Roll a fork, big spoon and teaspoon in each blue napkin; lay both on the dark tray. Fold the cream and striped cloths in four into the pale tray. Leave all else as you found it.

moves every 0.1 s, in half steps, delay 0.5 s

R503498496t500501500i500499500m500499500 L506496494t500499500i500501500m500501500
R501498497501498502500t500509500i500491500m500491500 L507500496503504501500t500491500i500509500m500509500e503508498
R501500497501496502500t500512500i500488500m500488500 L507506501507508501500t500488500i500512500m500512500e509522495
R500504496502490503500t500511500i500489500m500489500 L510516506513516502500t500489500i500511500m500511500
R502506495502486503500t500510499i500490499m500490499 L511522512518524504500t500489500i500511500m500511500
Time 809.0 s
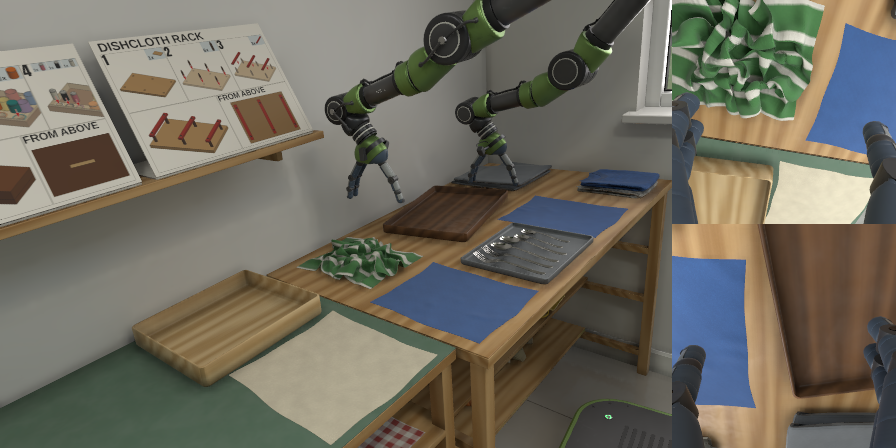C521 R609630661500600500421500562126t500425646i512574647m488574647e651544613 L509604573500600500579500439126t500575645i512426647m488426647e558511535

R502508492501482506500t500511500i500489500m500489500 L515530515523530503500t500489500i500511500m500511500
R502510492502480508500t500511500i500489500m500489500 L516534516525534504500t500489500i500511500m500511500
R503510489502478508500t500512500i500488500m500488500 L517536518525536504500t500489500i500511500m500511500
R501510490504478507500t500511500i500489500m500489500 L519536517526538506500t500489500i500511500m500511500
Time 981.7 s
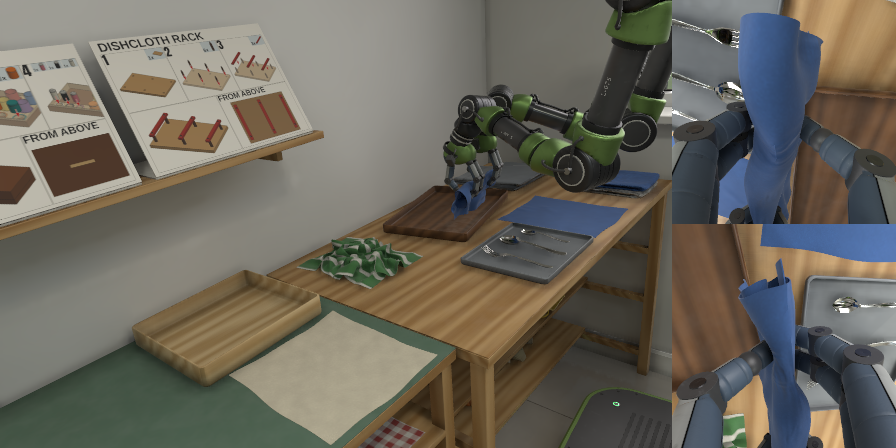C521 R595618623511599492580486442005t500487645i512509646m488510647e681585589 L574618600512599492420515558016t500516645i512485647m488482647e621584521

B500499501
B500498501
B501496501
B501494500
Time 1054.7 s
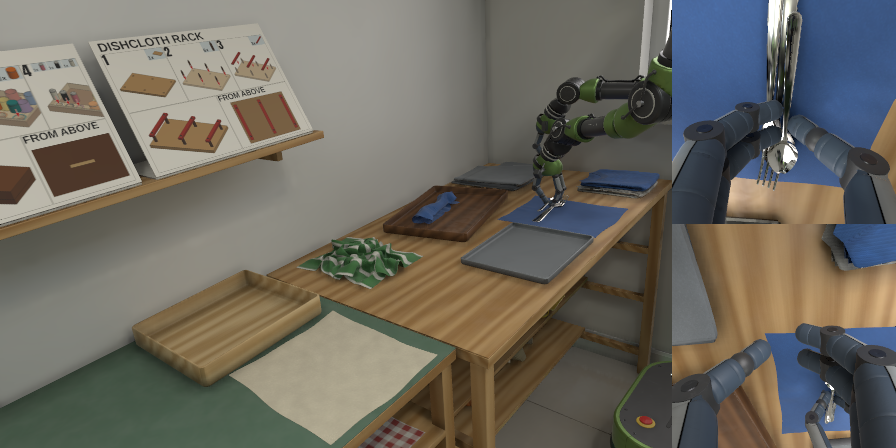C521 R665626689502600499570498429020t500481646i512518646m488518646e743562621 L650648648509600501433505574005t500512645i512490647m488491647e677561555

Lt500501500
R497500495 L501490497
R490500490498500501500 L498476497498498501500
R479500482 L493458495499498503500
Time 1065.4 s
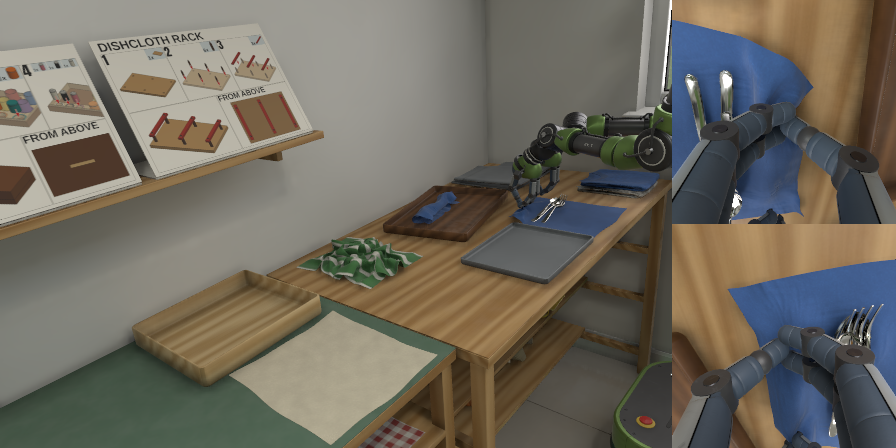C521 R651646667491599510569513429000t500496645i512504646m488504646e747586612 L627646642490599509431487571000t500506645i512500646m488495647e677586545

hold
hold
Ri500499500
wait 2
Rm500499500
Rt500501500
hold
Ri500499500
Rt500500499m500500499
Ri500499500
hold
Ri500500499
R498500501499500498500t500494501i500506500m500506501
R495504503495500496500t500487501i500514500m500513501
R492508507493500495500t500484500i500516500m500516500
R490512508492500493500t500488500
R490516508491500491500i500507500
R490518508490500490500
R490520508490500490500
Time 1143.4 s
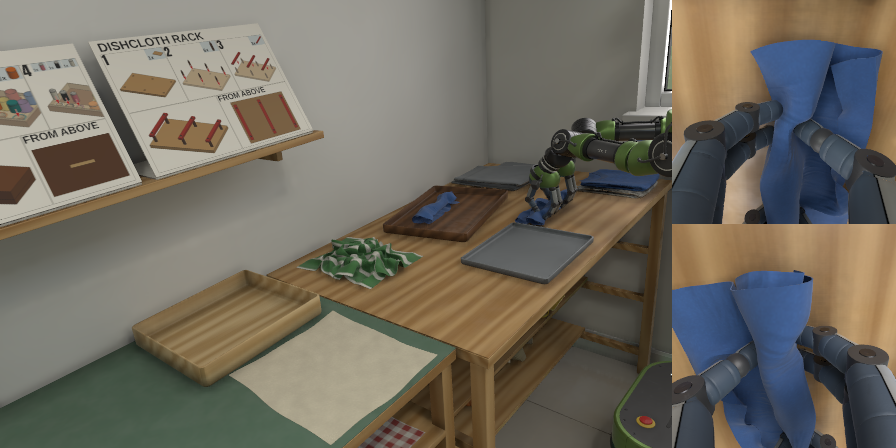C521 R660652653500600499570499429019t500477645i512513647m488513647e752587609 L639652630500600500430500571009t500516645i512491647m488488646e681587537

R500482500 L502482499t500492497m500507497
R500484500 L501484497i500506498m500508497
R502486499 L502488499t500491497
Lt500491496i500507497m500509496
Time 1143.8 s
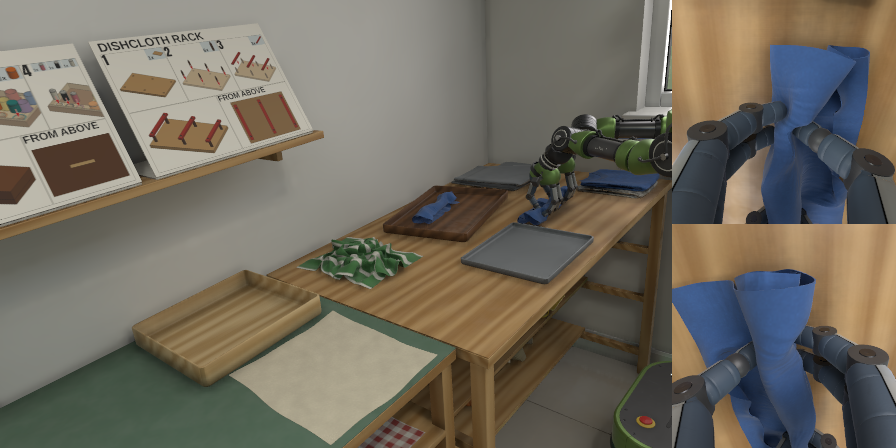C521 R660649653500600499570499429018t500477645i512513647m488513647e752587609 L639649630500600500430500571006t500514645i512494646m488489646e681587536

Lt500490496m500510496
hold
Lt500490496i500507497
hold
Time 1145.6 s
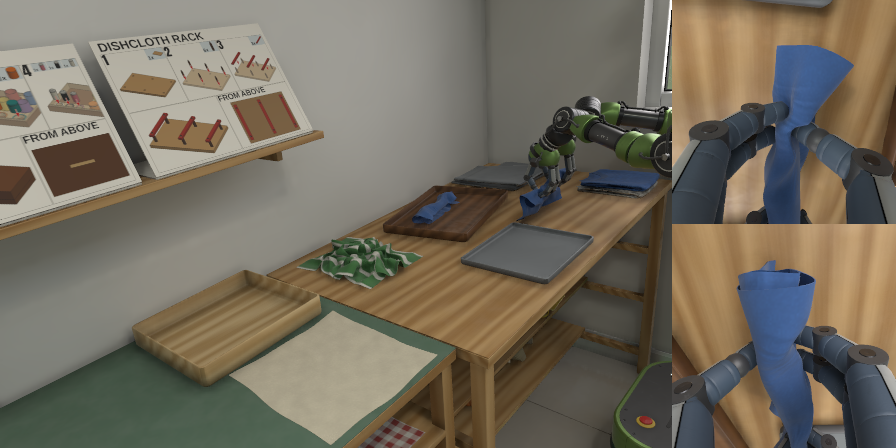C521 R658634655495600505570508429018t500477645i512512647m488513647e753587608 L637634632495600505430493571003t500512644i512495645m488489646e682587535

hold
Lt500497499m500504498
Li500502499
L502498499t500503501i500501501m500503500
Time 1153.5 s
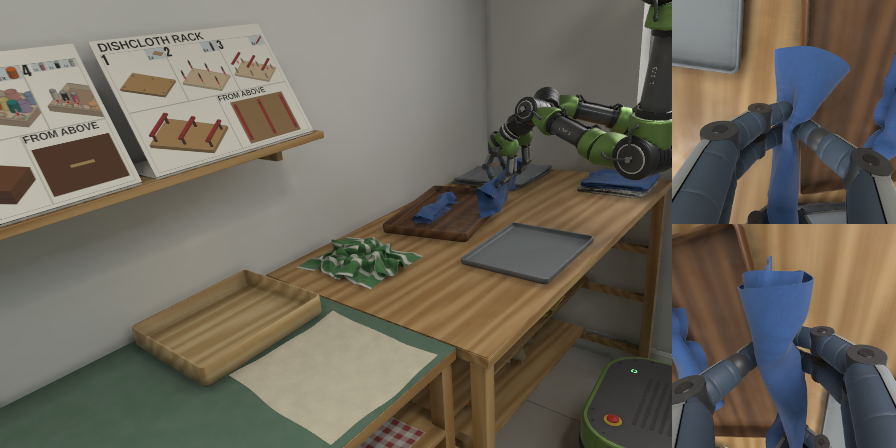C521 R623623657489599509576514437016t500478645i512510646m488511646e725587620 L605623632489599509423486563000t500514645i512498647m488496647e662587540

B506502505
B505502504
B504501502
hold
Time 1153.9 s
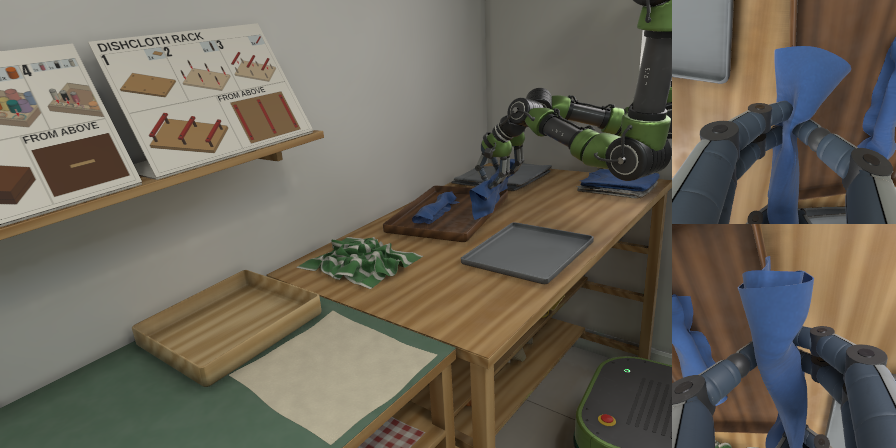C521 R617623657488599509578514439016t500478645i512510646m488511646e720587621 L600623631489599509422486561000t500514645i512498647m488496647e659587540

hold
B502500501
B502500502
hold
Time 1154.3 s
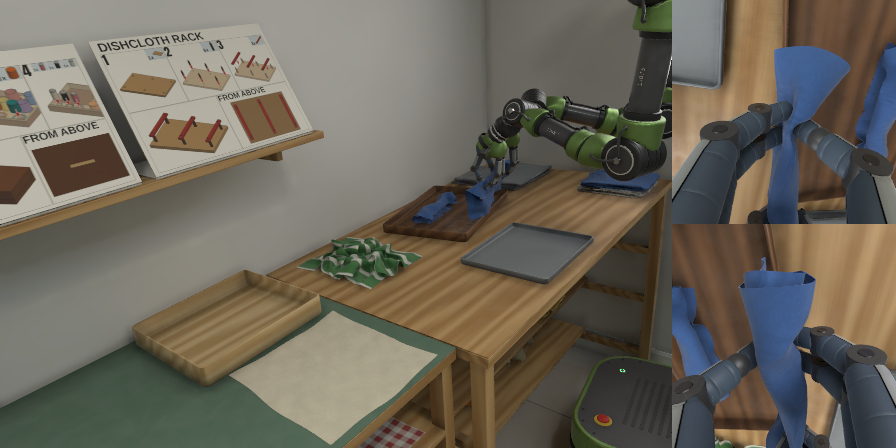C521 R614623657488599508578514440015t500478645i512510646m488511646e717587623 L596623631489599509422486560000t500514645i512498647m488496647e656587541

hold
hold
hold
hold
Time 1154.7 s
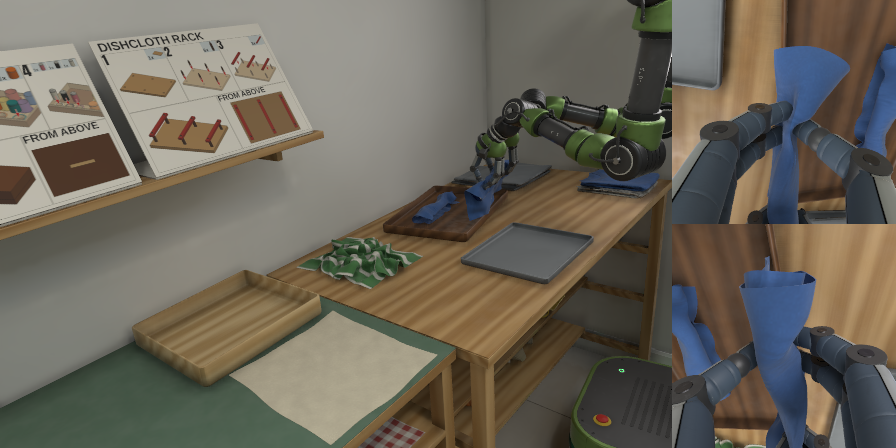C521 R613623657488599508578515440015t500478645i512510646m488511646e716587623 L596623631489599509421486560000t500514645i512498647m488496647e656587541

hold
hold
hold
hold
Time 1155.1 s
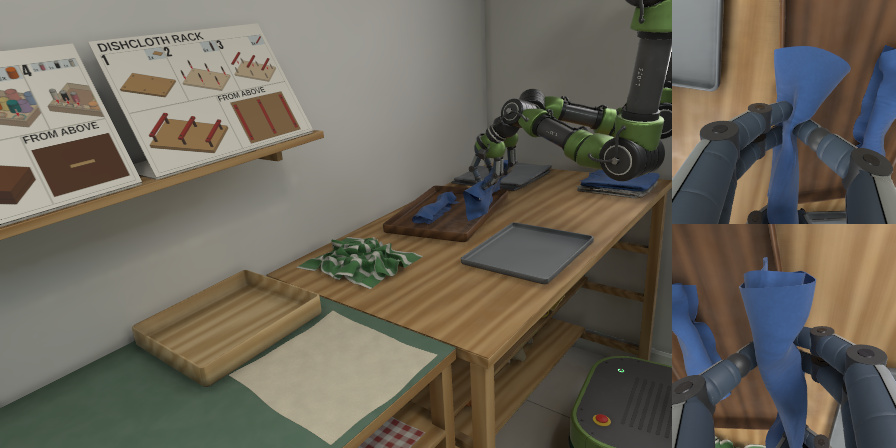C521 R613623657488599508579514440015t500478645i512510646m488511646e716587623 L595623631489599509421486560000t500514645i512498647m488496647e656587541

hold
hold
hold
hold
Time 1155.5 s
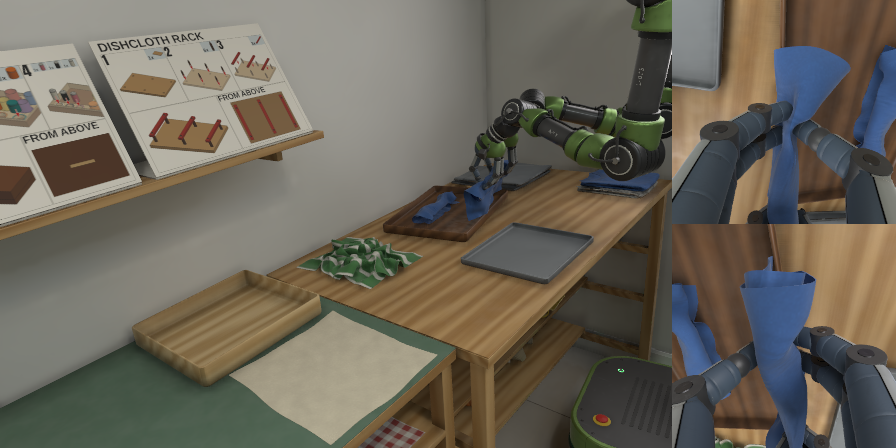C521 R613623657488599508579514440015t500478645i512510646m488511646e716587623 L595623631489599509421486560000t500514645i512498647m488496647e656587541

hold
R496500505 L496500505
R492502511 L492504511
R486508519 L486508519
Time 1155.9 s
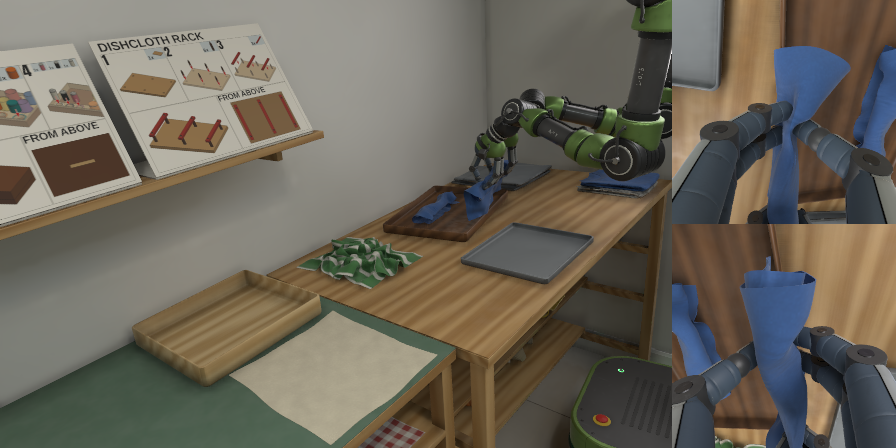C521 R613623657488599508579514440015t500478645i512510646m488511646e716587623 L595623631489599509421486560000t500514645i512498647m488496647e656587541

R481514524 L481514524
R480520525 L480518525
R479524523500498500500 L480524522
R483528519 L485530518
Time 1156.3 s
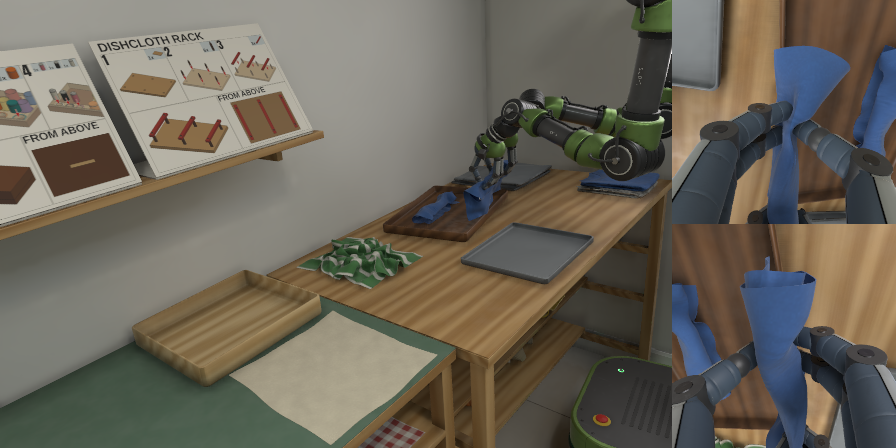C521 R612623657488599508579514440015t500478645i512510646m488511646e716587623 L595623631489599509421486560000t500514645i512498647m488496647e655587541

R487534514 L485536515
R489538513 L488540511
R490542510 L490544510
R486542512500500500500 L488542511500498500500
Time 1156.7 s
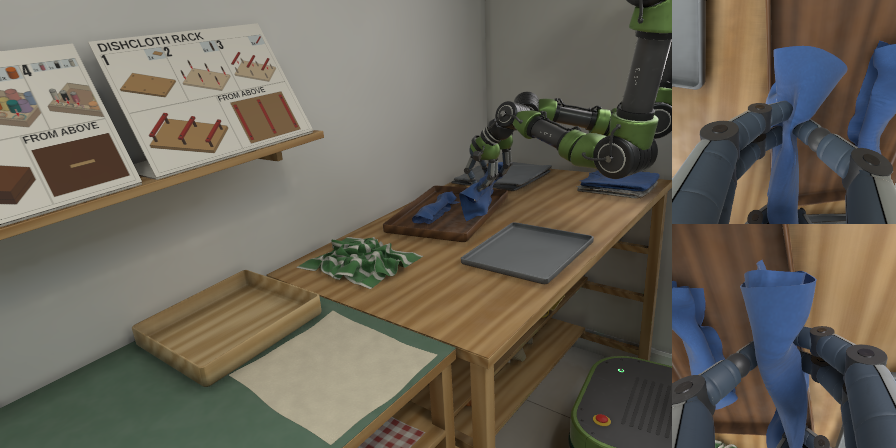C521 R609626661488599508579514440015t500478645i512510646m488511646e713587624 L592626635489599508421486560000t500514645i512498647m488496647e653587544

R484540513 L484540513
R481538515499500498500 L479538516499500498500
R478536514497500499500 L477536515
R475532516 L476534518499500498500
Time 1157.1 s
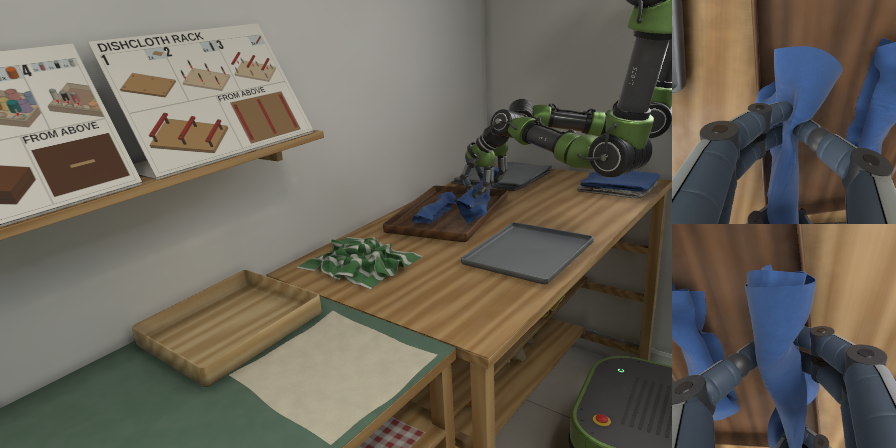C521 R607632664489599508579514440015t500478645i512510646m488511646e710586625 L590632638489599508421486560000t500514645i512498647m488496647e652586547

R475532516497500499500 L476532518499500498500
R472528520 L474530519499500498500
R472528520499500498500 L471528518499500498500
R470524519 L470526519499500498500
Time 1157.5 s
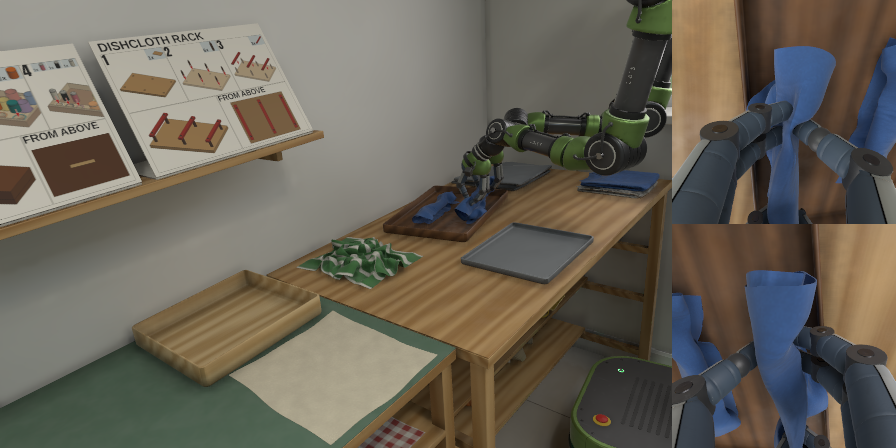C521 R604639666489599508579513440015t500478645i512510646m488511646e707586626 L587639640489599508421487560000t500514645i512498647m488496647e650586549

R470522519 L468522520
R470520519 L468520520
R470516519500500500500 L470518519
R475512516 L475514516
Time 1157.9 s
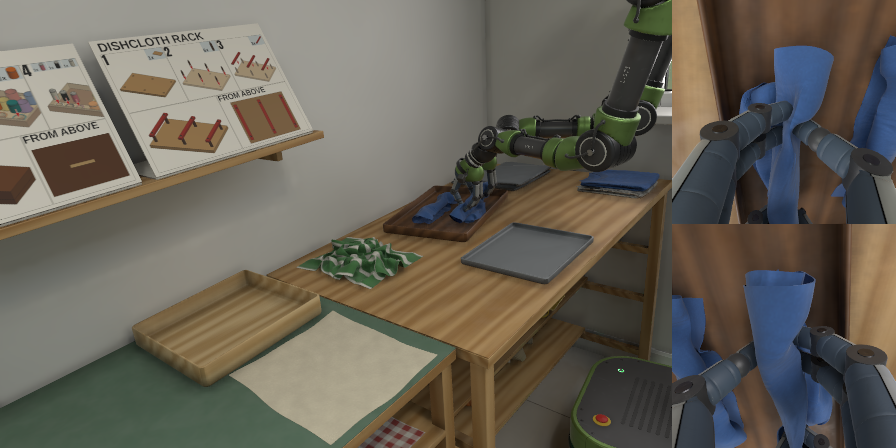C521 R599644669490599506579512440015t500478645i512510646m488511646e702584628 L582644643491599507421488560000t500514645i512498647m488496647e647585554

R480508513 L482512512
R489504509
L495506503
hold
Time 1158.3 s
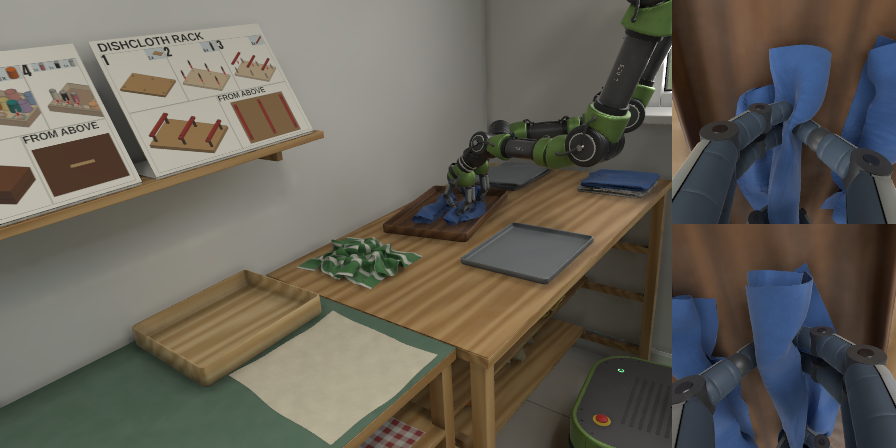C521 R594648672491599506579511440015t500478645i512510646m488510646e695582631 L577648646491599507421489560000t500514645i512498647m488496647e643582559

hold
hold
hold
hold
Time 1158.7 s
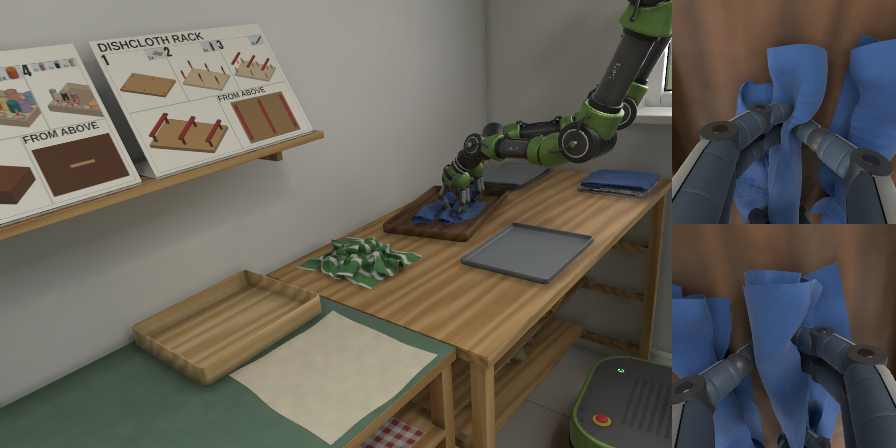C521 R591650675491599506579511440015t500478645i512510646m488510646e690580633 L574649649491599507421489560000t500514645i512499647m488495647e640581563

hold
hold
hold
hold
hold
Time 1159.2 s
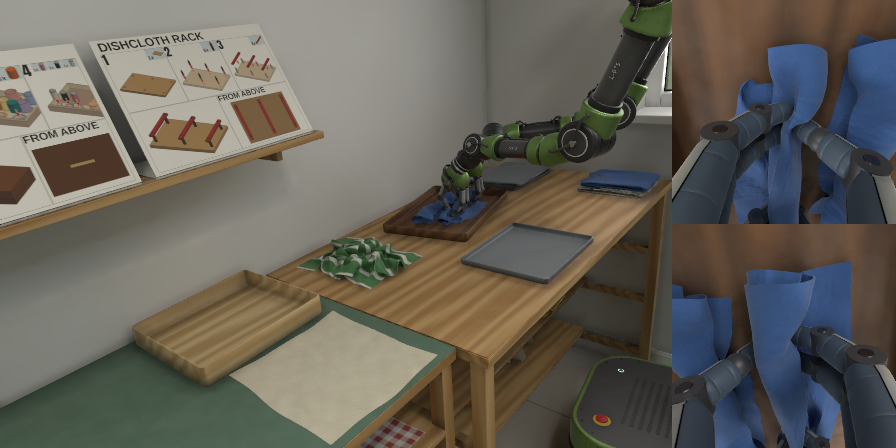C521 R591650675491599506579511440015t500478645i512510646m488510646e690580633 L574649649491599507421489560000t500514645i512499647m488495647e640580563

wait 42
R502498499505500504500 L504504495502500503500
R503498496508500510500 L506502494507500508500
R506500494513500516500 L510500492511500515500
R508498493516500521500 L511500491515500519500
R509498495520500523500 L513500490518500524500t500492497i500506497m500507497
R510498494522500527500 L513500490520500528500t500491497i500507497
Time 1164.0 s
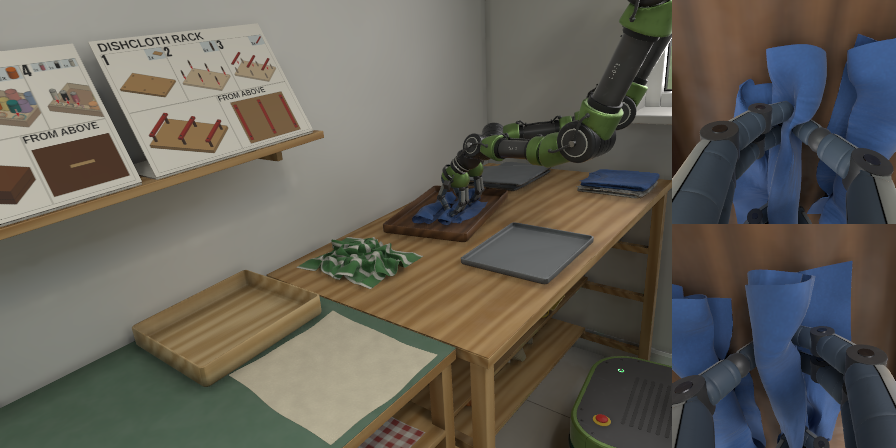C521 R591650675491599506579511440015t500478645i512510646m488510646e690580633 L573649649491599507421489560000t500514645i512499647m488495647e640580563

R510500494523500529500 L513502490523500529500i500508496m500508496
R510498492524500530500 L513502490523500529500t500490496
R510498492524500530500 L515504489523500529500t500489496i500509496m500509496
R510498492523500529500 L515504489523500529500t500488495i500510495
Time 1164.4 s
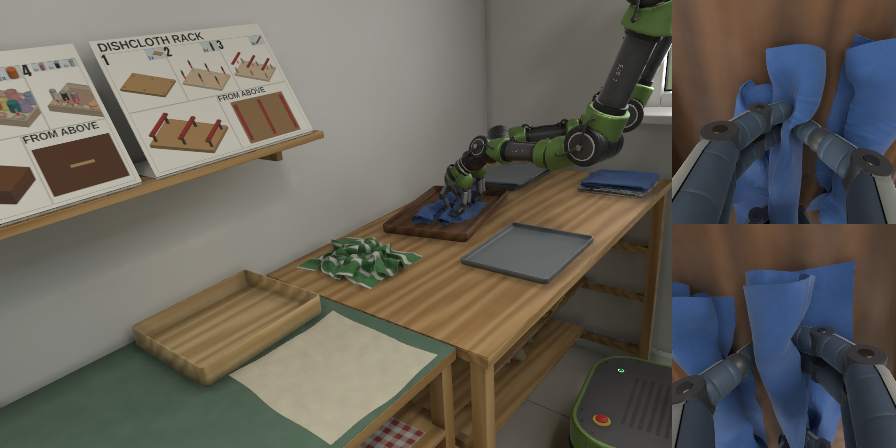C521 R591650674483598513578521441015t500478645i512510646m488510646e694582631 L574649648483598513422479559001t500514645i512499647m488495647e642582560

R510498492522498527500 L515504489523500529500m500510496
R510498494519498526500 L514502492520502528500t500487494i500511494m500510495
R509498495517498522500 L510502494517502522500t500486494m500511495
R508498493513500520500 L509502495514502517500t500485494i500512494
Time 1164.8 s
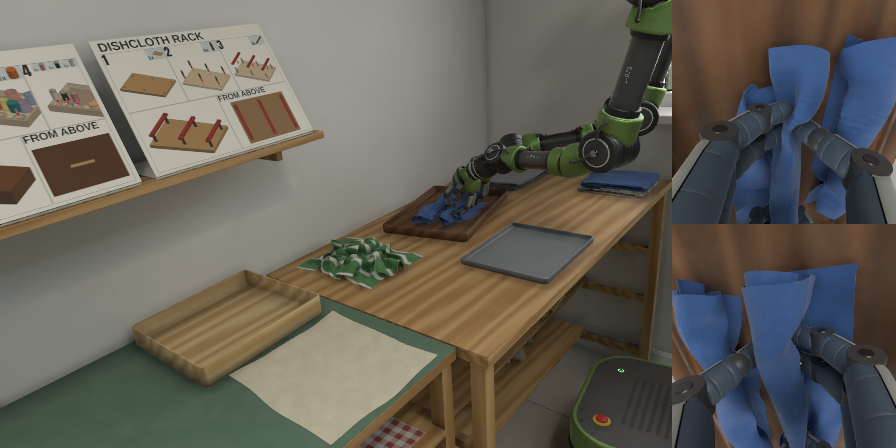C521 R592649674468592524573540444015t500478645i512510646m488510646e703585628 L575649647469592524427461555000t500514645i512499647m488496647e648585553

R504498495510500513500 L505500497509500511500t500484493i500513494m500512494
hold
hold
Lt500484493
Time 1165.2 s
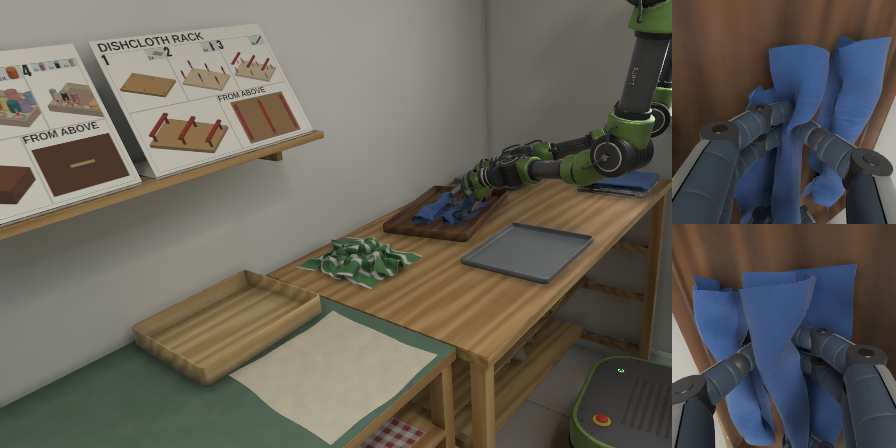C521 R593649673455583534566556450015t500478645i512510646m488510646e709586625 L577649646455583534434444550000t500514645i512499647m488496647e652587547

hold
hold
R502496499499500498500t500509497i500494498m500494498 L502498499499500498500t500487494i500509495m500508495
R502496499497500495500t500498499i500509500m500509500 L502496499498500497500t500501498i500492499m500492499
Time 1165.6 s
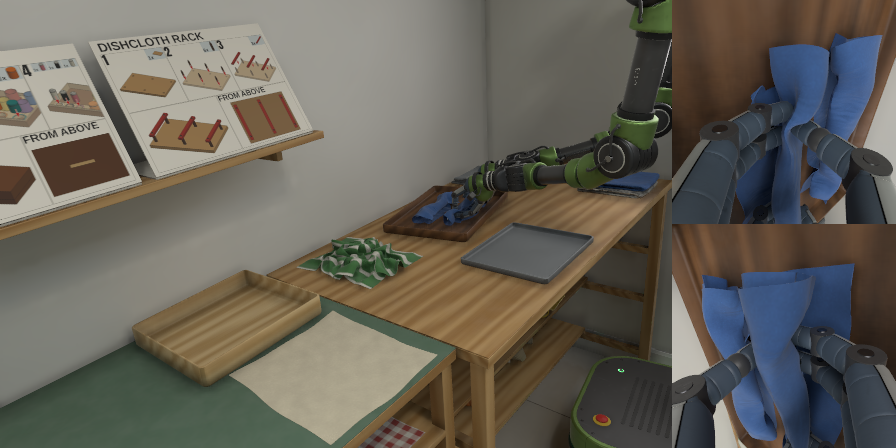C521 R594649673450578538562563453015t500478645i512510646m488510646e711587624 L578650646450578537438438547000t500514645i512499647m488496647e654587545

R502494499493500492500t500485501i500524501m500524501 L502494499496500493500t500518500i500472500m500474500
R502492499492500490500t500479501i500529500m500527500 L503494498494500490500t500524501i500467500m500473501
R502492499491500489500i500524500m500526499 L503492498493500488500t500521501i500472500m500475500
R502492499490500487500i500513499m500514499 L503494498490500487500m500486500
R503496498489502485500i500509500m500510500 L503496498490500487500t500504500i500489500m500491500
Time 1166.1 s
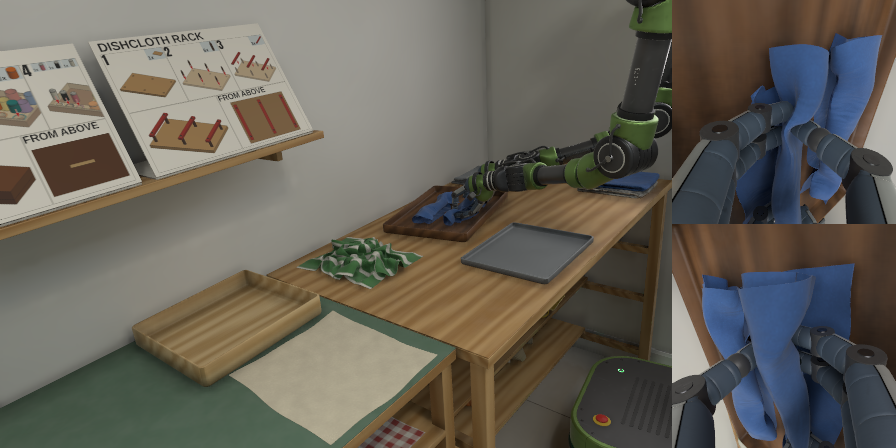C521 R594649673450578538562563453015t500478645i512511646m488511646e712587624 L578650646450578537438438547000t500513645i512498647m488496646e654587545

R503498498489500485500t500499500i500507500m500507500 L503496498489500485500i500490500m500493500
R503496498489500485500m500506500 L502498499489500485500
R503496498489500485500i500505500m500505500 L502496499489500485500i500493500m500495500
R503496498488500486500 L502496499489500488500i500494501
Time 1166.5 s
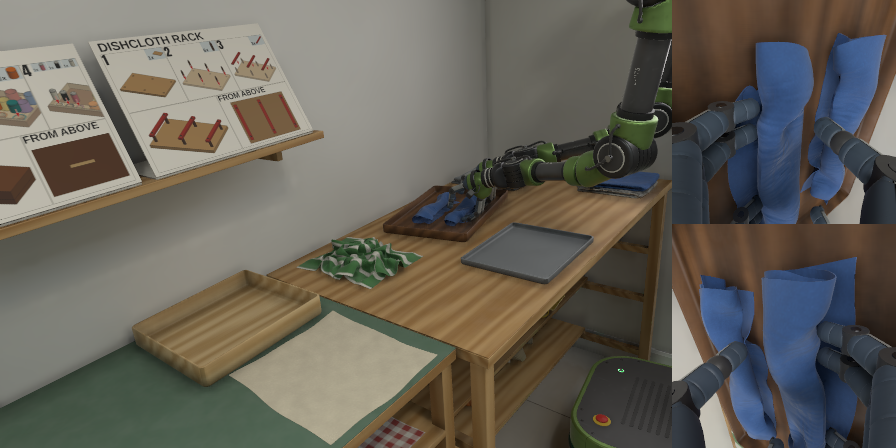C521 R594648673454582535565557451060t500460646i512536647m488537646e711587624 L578649646455582535434443549048t500535645i512471646m488470646e653587545

R503494496489500488500i500501500 L503496498489502488500
R501494497489500488500i500498500m500498500 L502496499490500487500i500497501m500502500
R501494497490500487500i500497500m500496500 L502494499489500485500i500499501
R500494500489500485500i500497500 L500494500489500485500m500503500
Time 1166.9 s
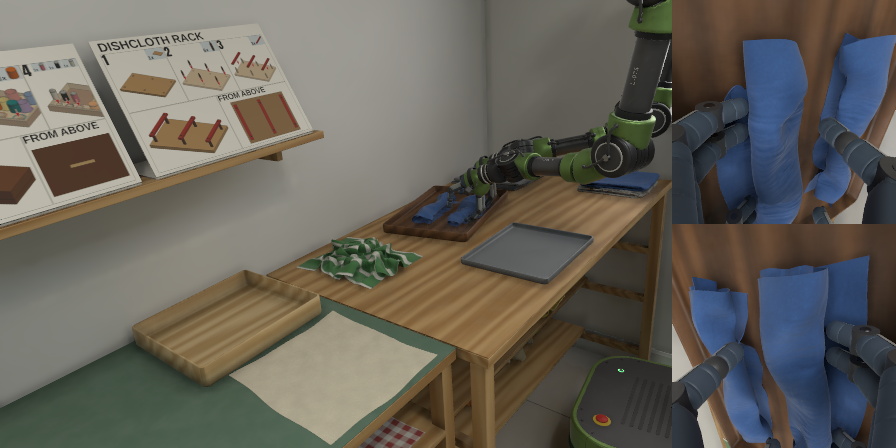C521 R594648672461587530569549447067t500458645i512542646m488543646e710586625 L578648646461587530430451552057t500537645i512463646m488463646e653587546

R502494499489500485500 L502494499489500485500i500504500
R502494499489500485500 L502494499490500487500
R501494497490500487500 L502494499490500487500i500504499
R502494499492500490500 L503494501492500490500
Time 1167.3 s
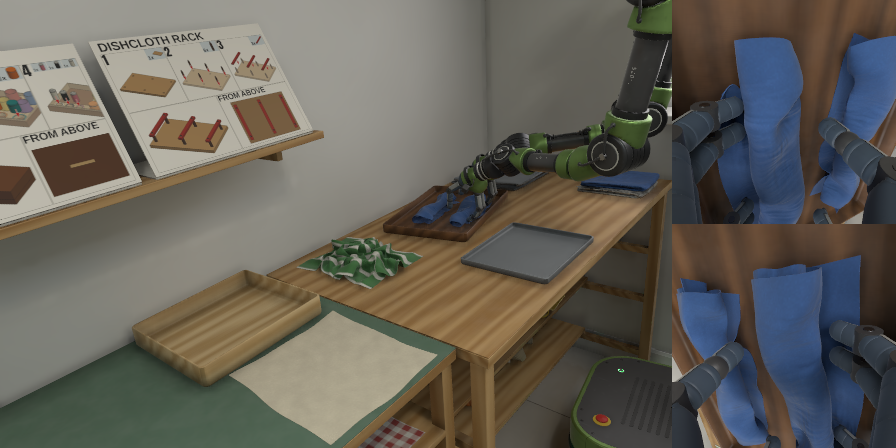C521 R595647672468591524573540444069t500458645i512544646m488544646e708586626 L579648646468591525427459555060t500537645i512459647m488462646e651586548

R502498499493500492500 L502496499493502492500
R502498499
hold
hold
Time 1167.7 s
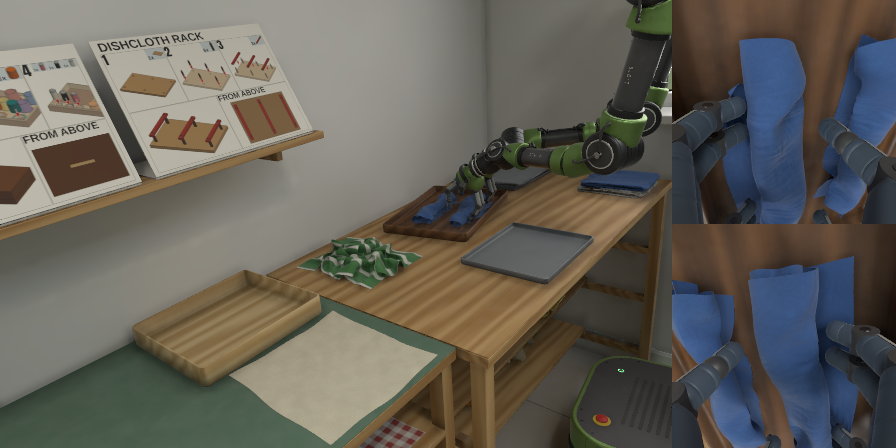C521 R595647672475595519575531442066t500458645i512542646m488541646e704585627 L579647645475595520424468557057t500537645i512462647m488464646e649586551

hold
hold
R500488500 L500490500
R500478500 L500478500
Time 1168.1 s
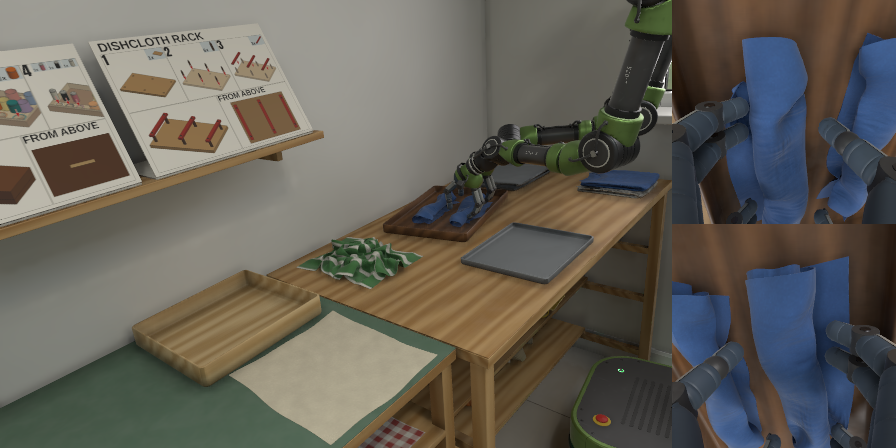C521 R595646672479597516577526441066t500458645i512542646m488541646e702584628 L579647645479596516423474559057t500537645i512464646m488464646e648585552

R500462500 L500462500
R502452499 L500452500
R502440499499500498500 L502442499499498498500
R503434501497498495500 L501436497495498496500
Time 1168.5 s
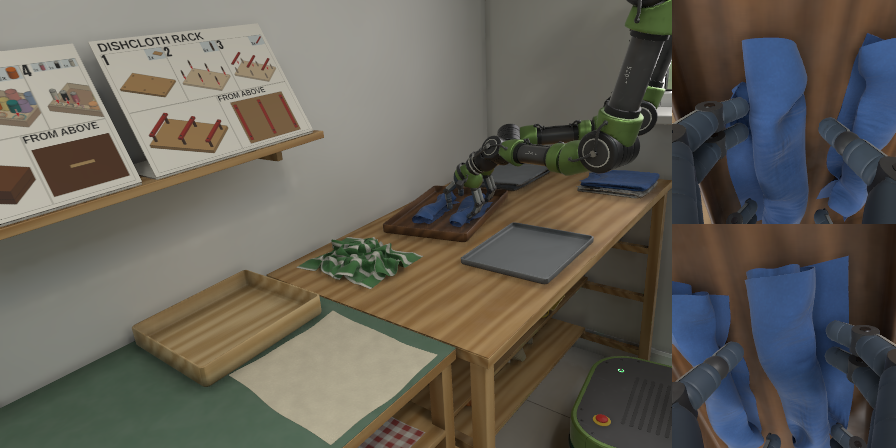C521 R595646672479597516577526441066t500458645i512542646m488541646e702584628 L579647645479597516423474559057t500537645i512464646m488464646e648585552

R505434502494498494500 L500432496494498494500
R510434501493500492500 L500434491493500492500
R518438499493500492500 L499436482493500492500
R528442496493500492500 L502440474493500492500
